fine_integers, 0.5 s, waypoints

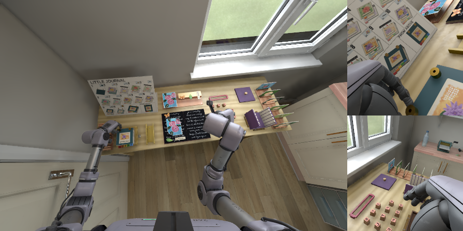R 455 -232 1152, 42 8 -90, 18 -98 0, 96, tips 15 -12 123, 26 105 124, 5 106 125, -16 106 122, -40 102 103. L 433 409 887, 0 1 -100, -95 32 0, 4, tips 14 -32 124, 21 -58 124, 5 -44 63, -12 -42 56, -28 -39 51. Base. Camera 216 0 1722, 37 0 -93, 1 -100 0
45524,-23209,115179,-30124,-2751,-6781,9600,1501,-1204,12307,2592,10542,12444,500,10633,12532,-1610,10618,12174,-3972,10202,10319,43286,40855,88750,-18244,25445,149,366,1416,-3219,12375,2141,-5775,12443,500,-4395,6320,-1170,-4210,5617,-2752,-3914,5149,0,0,0

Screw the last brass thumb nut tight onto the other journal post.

45519,-23203,115176,-30126,-2750,-6779,9600,1499,-1201,12307,2591,10539,12445,500,10631,12533,-1610,10615,12175,-3972,10200,10320,43471,40643,88792,-6416,30786,9,0,1606,-4365,12003,2044,-4680,12012,500,-4443,6290,-1163,-4254,5575,-2740,-3961,5110,-13,-26,7
